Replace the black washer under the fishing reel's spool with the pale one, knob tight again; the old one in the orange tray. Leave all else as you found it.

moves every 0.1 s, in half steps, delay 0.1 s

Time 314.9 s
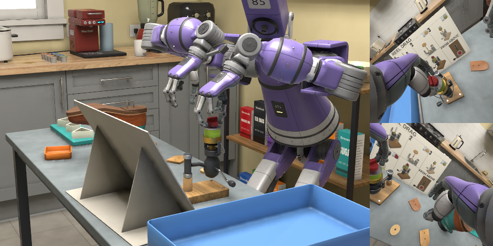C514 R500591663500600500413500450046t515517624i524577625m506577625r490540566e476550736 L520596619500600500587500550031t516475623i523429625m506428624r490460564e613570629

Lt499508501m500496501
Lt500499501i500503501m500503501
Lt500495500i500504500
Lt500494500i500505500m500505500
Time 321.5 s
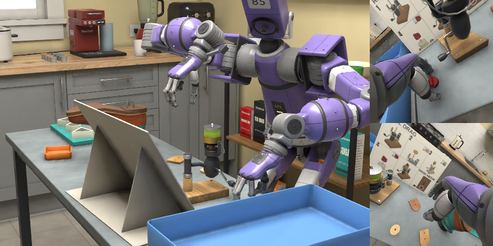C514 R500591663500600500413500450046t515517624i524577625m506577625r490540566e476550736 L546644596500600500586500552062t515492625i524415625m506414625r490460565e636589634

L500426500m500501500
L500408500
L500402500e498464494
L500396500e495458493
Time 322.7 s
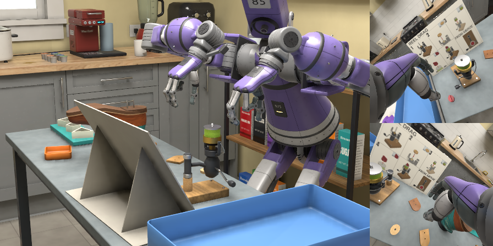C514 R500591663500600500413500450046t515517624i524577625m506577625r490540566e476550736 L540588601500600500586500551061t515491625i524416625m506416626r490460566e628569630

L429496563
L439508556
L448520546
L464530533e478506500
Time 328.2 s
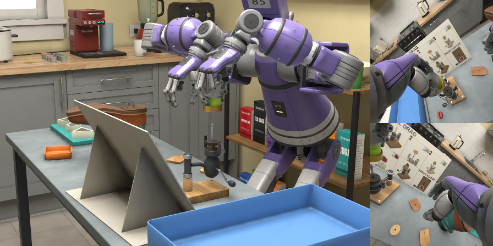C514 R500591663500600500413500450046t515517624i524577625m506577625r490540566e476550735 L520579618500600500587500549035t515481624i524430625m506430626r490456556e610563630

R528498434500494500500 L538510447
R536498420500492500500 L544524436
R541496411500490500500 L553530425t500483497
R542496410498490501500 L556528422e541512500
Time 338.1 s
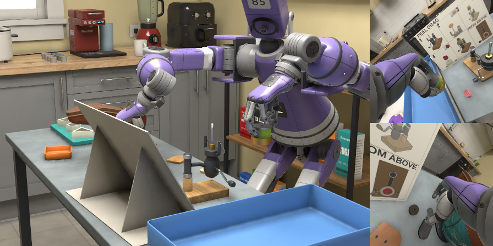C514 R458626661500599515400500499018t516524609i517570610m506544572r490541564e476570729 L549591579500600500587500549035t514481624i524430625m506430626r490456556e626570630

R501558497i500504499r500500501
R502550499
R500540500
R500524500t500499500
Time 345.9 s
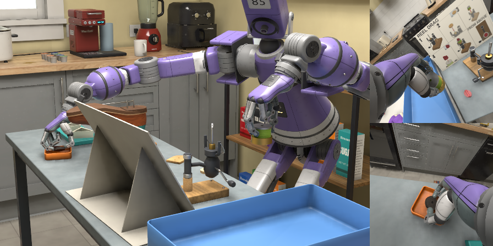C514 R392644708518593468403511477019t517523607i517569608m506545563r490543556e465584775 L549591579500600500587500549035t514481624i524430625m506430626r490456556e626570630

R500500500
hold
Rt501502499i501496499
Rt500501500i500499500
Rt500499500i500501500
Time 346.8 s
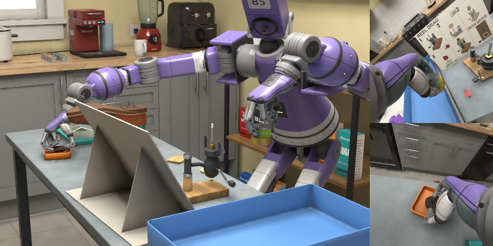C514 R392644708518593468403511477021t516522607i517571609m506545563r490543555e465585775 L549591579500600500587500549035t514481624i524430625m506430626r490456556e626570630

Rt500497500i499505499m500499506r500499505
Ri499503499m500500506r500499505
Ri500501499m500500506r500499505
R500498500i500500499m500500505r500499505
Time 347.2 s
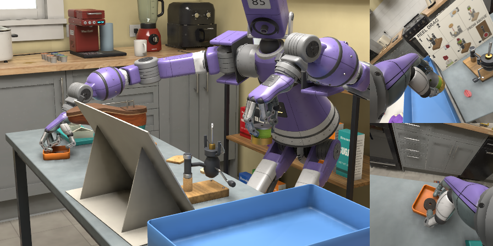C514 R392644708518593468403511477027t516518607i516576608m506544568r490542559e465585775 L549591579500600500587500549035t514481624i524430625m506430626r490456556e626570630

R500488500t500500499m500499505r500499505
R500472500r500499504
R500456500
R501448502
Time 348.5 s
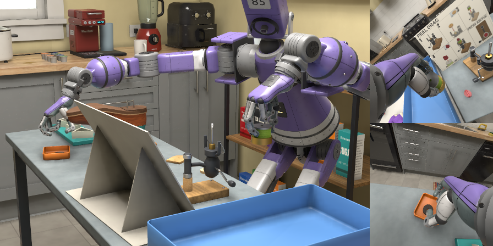C514 R393629708518593468403511477027t516518606i516576607m506543574r490540566e465579778 L549591579500600500587500549035t514481624i524430625m506430626r490456556e626570630

R544424501501496502500
R551412502499496503500
R553410502498496501500
R555408501500494500500
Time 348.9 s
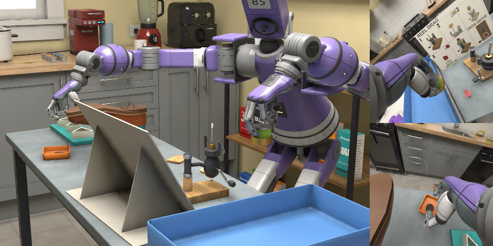C514 R402614708517593468404509475031t516515607i516579607m506543574r490540566e466574787 L549591579500600500587500549035t514481624i524430625m506430626r490456556e626570630

R558412499
R566418492501496502500
R575428483501496502500
R585446471503496501500e502478499 Le500500500
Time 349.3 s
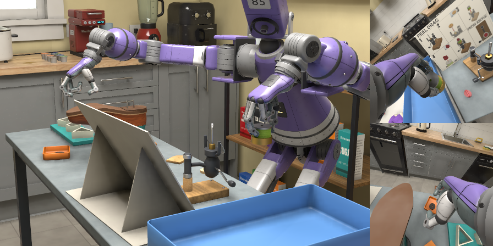C514 R415595708516593468404507472031t516515607i516579607m506543574r490540566e468569793 L549591579500600500587500549035t514481624i524430625m506430626r490456556e626570630

R591466459503498503500e498482490
R595486451504498505500e496486480
R595502447504500505500
R593514448506500504500
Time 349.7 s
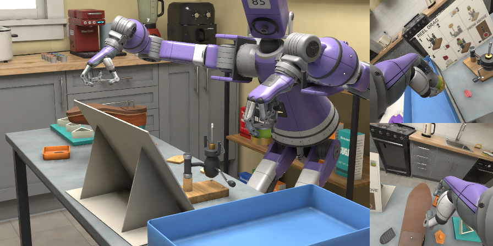C514 R432587701514594470404505471031t516515607i516579607m506543574r490540566e468565791 L549591579500600500587500549035t514481624i524430625m506430626r490456556e626570630

R592522450506498504500
R590528451506494504500
R589534454508492503500
R591540457509490505500e494496440
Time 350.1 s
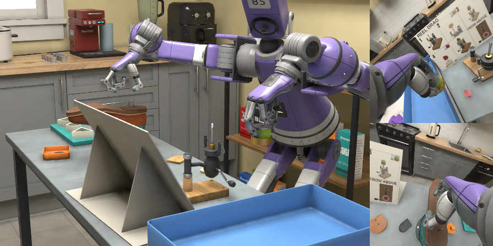C514 R455591689510596474405502470031t516515607i516579607m506543574r490540566e466564782 L549591579500600500587500549035t514481624i524430625m506430626r490456556e626570630

R588544461509488505500e497496441
R590550462510486504500
R586552466510484504500
R588556467510482504500
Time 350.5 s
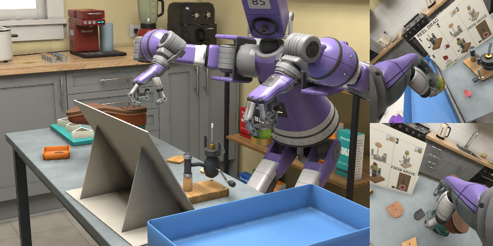C514 R474601680508598482407501462031t516515607i516579607m506543574r490540566e465564768 L549591579500600500587500549035t514481624i524430625m506430626r490456556e626570630

R586556468510484504500
R586556468509484507500
R586556468509482507500
R584556469509484507500e527516415
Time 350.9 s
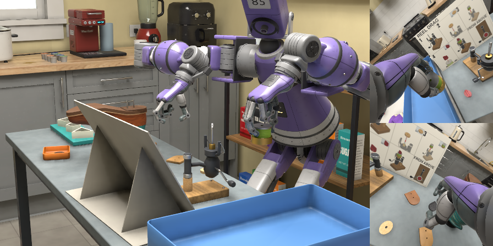C514 R494613673506599491413500451031t516515607i516579607m506543574r490540566e467568751 L549591579500600500587500549035t514481624i524430625m506430626r490456556e626570630

R584558469509484505500e532516417
R573558473507486506500
R560564477506488504500
R538564486503492503500
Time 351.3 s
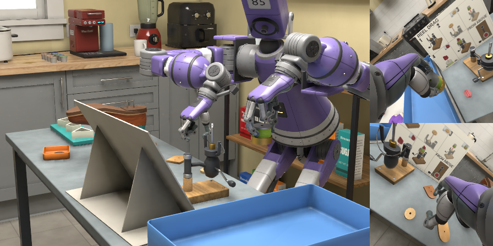C514 R511626667501600498419500441031t516515607i516579607m506543574r490540566e474572732 L549591579500600500587500549035t514481624i524430625m506430626r490456556e626570630

R521562493
R508554499
R502542499500500500500
R500524500
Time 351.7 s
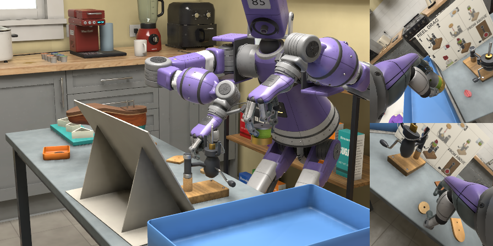C514 R517639665500600500422500438031t516515607i516579607m506543574r490540566e478579727 L549591579500600500587500549035t514481624i524430625m506430626r490456556e626570630

hold
hold
hold
R500512500
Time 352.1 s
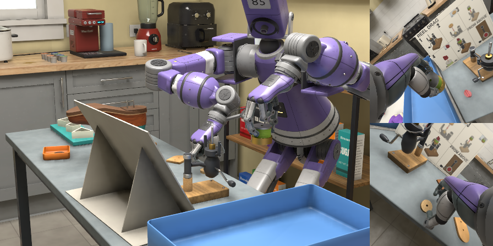C514 R517642665500600500422500438031t516515607i516579607m506543574r490540566e478581726 L549591579500600500587500549035t514481624i524430625m506430626r490456556e626570630

R502524499
R502528499
R499524498
R500520500
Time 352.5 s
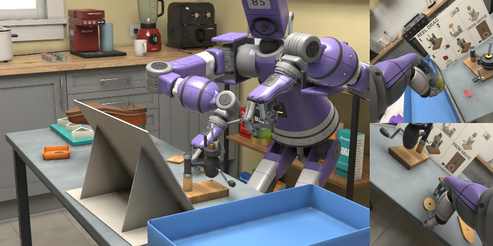C514 R517647665500600500422500438031t516515607i516579607m506543574r490540566e479583726 L549591579500600500587500549035t514481624i524430625m506430626r490456556e626570630

R500516500
R500510500
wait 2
Rt500505499i500495500
Rt501505499
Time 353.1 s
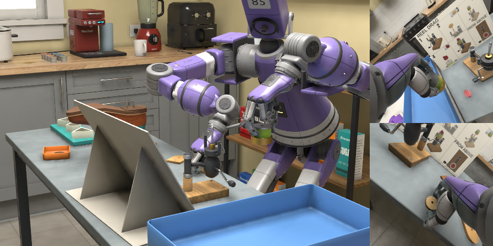C514 R517650665500600500422500438030t516516607i516579607m506543574r490540566e479585726 L549591579500600500587500549035t514481624i524430625m506430626r490456556e626570630

R500502500
Rt501504500i501495501
hold
Ri500496500
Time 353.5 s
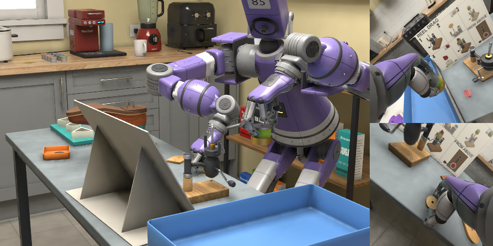C514 R517650665500600500422500438023t517521606i517573607m506543574r490540566e479585726 L549591579500600500587500549035t514481624i524430625m506430626r490456556e626570630

Rt500500501i500498500
Rt500499499i500498499
Rt500502499i501496499m500500497r500500497
hold
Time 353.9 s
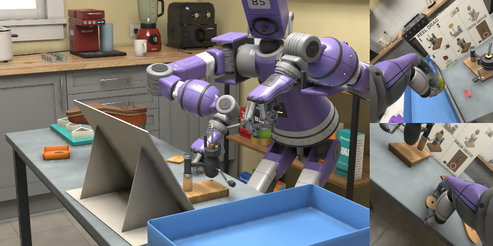C514 R517650665500600500422500438021t517521606i517570607m506543574r490540566e479585726 L549591579500600500587500549035t514481624i524430625m506430626r490456556e626570630

Rt500505499i500495499m500500497r500500497
Ri500495499m500500497r500500497
Rm500500497
Rm500500497r500500497
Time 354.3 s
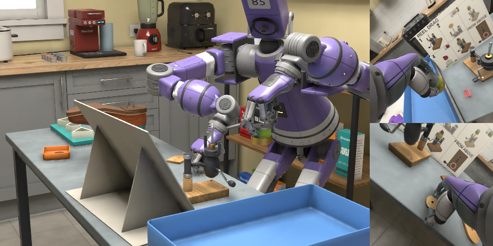C514 R517650665500600500422500438019t517522606i517569607m506543570r490541562e479585726 L549591579500600500587500549035t514481624i524430625m506430626r490456556e626570630

Rm500500497r500500497
R500496500
R500490500i501495499m500500497r500501497
R500482500
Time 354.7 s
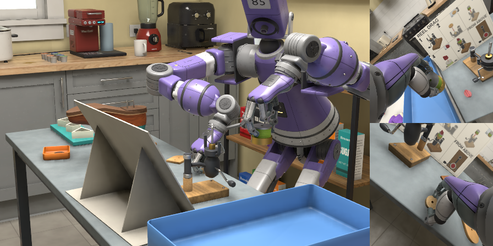C514 R517649665500600500422500438019t517523607i517569607m506543567r490541559e479585726 L549591579500600500587500549035t514481624i524430625m506430626r490456556e626570630

R500474500m500500497
R500460500m500501498r500501499
R499442498
R500430489
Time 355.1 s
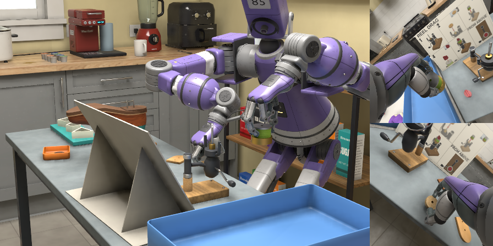C514 R517642665500600500422500438019t517523607i517570608m506544563r490542556e478582726 L549591579500600500587500549035t514481624i524430625m506430626r490456556e626570630

R500424478
R499422466
R499422452
R499424442
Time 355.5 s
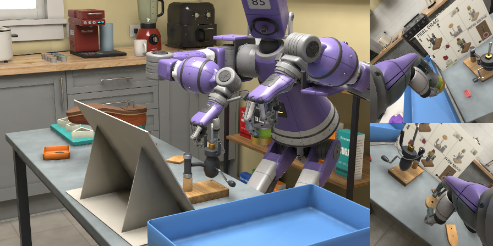C514 R517625659500600500422500438019t517523607i517570608m506544563r490542556e479573725 L549591579500600500587500549035t514481624i524430625m506430626r490456556e626570630

R498422438
R497420436
R497418436
R499418435
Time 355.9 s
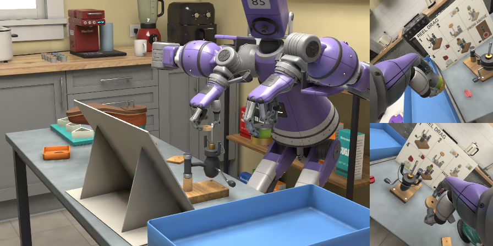C514 R516607645500600500422500438019t517523607i517570608m506544563r490542556e485563718 L549591579500600500587500549035t514481624i524430625m506430626r490456556e626570630

R499420435
R500420433
R502424432
R508450436
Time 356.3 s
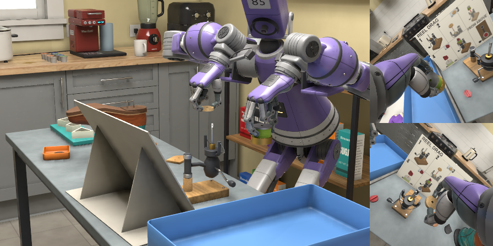C514 R516590631500600501422500438019t517523607i517570608m506544563r490542556e495554711 L549591579500600500587500549035t514481624i524430625m506430626r490456556e626570630

R513488444e555482470
R513522458e537496480
R509544475
R506550489
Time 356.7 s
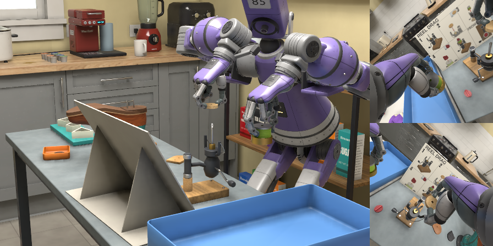C514 R519589620500600500422500438019t517523607i517570608m506544563r490542556e507550704 L549591579500600500587500549035t514481624i524430625m506430626r490456556e626570630

R503544497
R502528499
hold
hold
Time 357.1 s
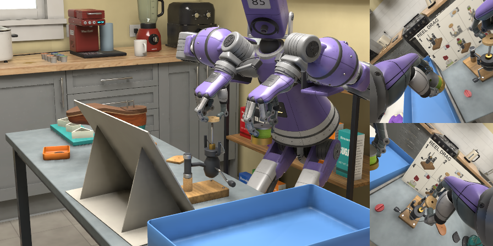C514 R520597619500600500422500438019t517523607i517570608m506544563r490542556e507555703 L549591579500600500587500549035t514481624i524430625m506430626r490456556e626570630

R498500501
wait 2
R500504500
R500506500
R498504501
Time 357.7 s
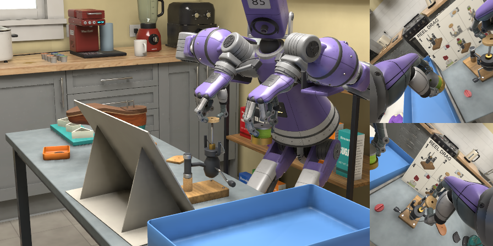C514 R520597619500600500422500438019t517523607i517570608m506544563r490542556e506555703 L549591579500600500587500549035t514481624i524430625m506430626r490456556e626570630

R498504501
R500508500
R500510500
R500508500
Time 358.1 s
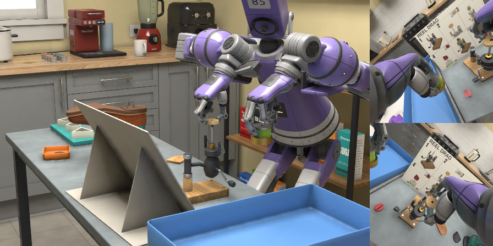C514 R519598619500600500422500438019t517523607i517570608m506544563r490542556e506556703 L549591579500600500587500549035t514481624i524430625m506430626r490456556e626570630

R500506500
hold
hold
Rt501504499r500501499
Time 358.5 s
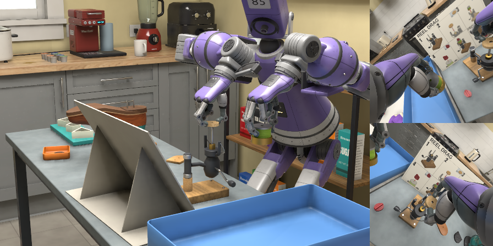C514 R519600619500600500422500438019t517523607i517570608m506544563r490542556e506556703 L549591579500600500587500549035t514481624i524430625m506430626r490456556e626570630

hold
R500508500
R500522500
R500532500
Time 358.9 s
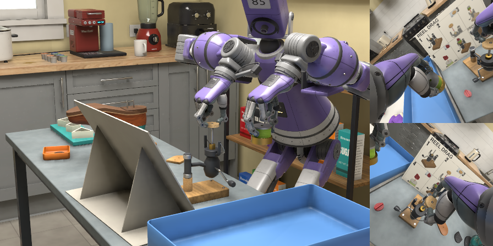C514 R519601619500600500422500438019t517523607i517569608m506544563r490543555e506557703 L549591579500600500587500549035t514481624i524430625m506430626r490456556e626570630

R500538500
R500540500
R500534500
R500526500
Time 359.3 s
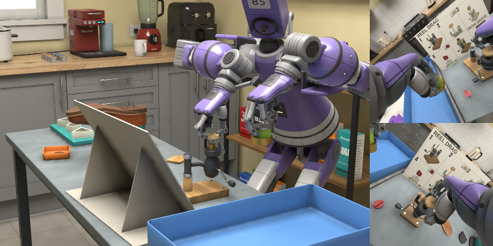C514 R519609619500600500422500438019t517523607i517569608m506544563r490543555e505561703 L549591579500600500587500549035t514481624i524430625m506430626r490456556e626570630

R500522500
R500514500
hold
hold
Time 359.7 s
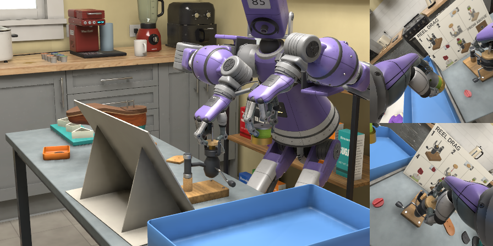C514 R519613619500600500422500438019t517523607i517569608m506544563r490543555e504563702 L549591579500600500587500549035t514481624i524430625m506430626r490456556e626570630

Rt500503499i500496499
Rt500501500i500499500
Rt500499500i500501500
Rt500498500i500501500
Rt500497500i500502500
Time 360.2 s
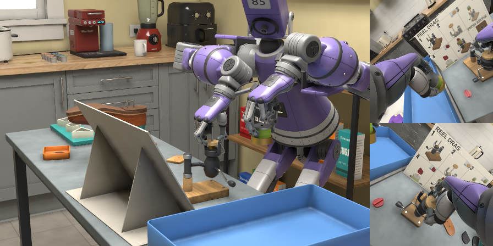C514 R519613619500600500422500438020t517522607i517571608m506544563r490543555e504563703 L549591579500600500587500549035t514481624i524430625m506430626r490456556e626570630

Rt500497500i500502500
Rt499495500i499506500m500500502r500499502
Rt499497500i499505500m500499506r500499505
Rm500498507r500499506
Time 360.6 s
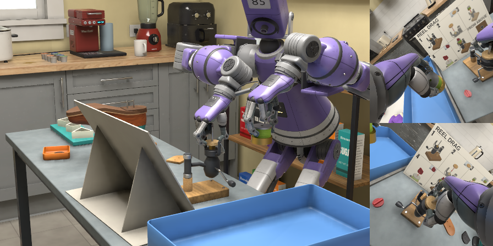C514 R519613619500600500422500438027t517518607i517575608m506544564r490543556e504563703 L549591579500600500587500549035t514481624i524430625m506430626r490456556e626570630

Rm500499507r500499505
Rm500500505r500499505
Rm500501504r500499504
Rr500499503
